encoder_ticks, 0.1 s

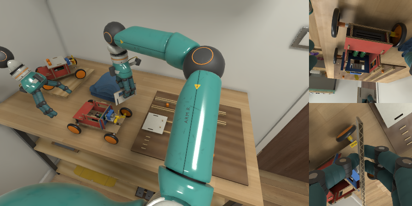R joints 145 50 -99 82 -59 90 15, 537 -82 179, -5 -5 -100, -73 -68 7, 0, tips 0 -8 145, 12 7 146, -12 7 146. L joints 112 86 -74 99 -49 72 31, 516 192 139, -4 -57 -82, 100 -7 0, 120, tips 0 69 145, 12 -68 146, -12 -68 146. Torso joints 356. Base. Camera 40 -194 621, 71 -1 -71, 2 -100 3
3701,2619,917,2983,1375,3072,2216,0,0,-8,145,12,7,146,-12,7,146,3323,3021,1208,3171,1489,2868,2400,120,0,69,145,12,-68,146,-12,-68,146,356,0,0,2048

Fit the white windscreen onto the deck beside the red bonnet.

3702,2528,945,2935,1378,3071,2132,0,0,7,138,12,-4,140,-12,-4,140,3324,3022,1209,3172,1489,2868,2401,119,0,69,145,12,-68,146,-12,-68,146,355,0,0,2048
